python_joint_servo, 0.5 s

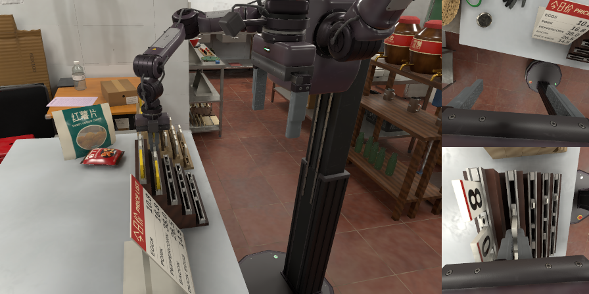R joints 85 28 -107 80 -70 -2 59, 522 -143 207, 0 0 -100, -99 10 0, 7. L joints -3 138 0 101 -75 46 109, 406 454 546, 0 0 -100, 0 -100 0, 110. Torso joints 935. Base. Camera 664 895 743, -31 -83 -46, -94 34 3
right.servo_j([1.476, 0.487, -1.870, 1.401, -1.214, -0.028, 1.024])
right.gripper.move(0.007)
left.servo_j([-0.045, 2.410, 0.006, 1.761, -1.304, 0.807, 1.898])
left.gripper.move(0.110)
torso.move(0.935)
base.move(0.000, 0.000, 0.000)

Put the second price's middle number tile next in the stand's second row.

right.servo_j([1.456, 0.477, -1.877, 1.378, -1.197, -0.035, 1.014])
right.gripper.move(0.000)
left.servo_j([-0.047, 2.411, 0.007, 1.759, -1.304, 0.808, 1.898])
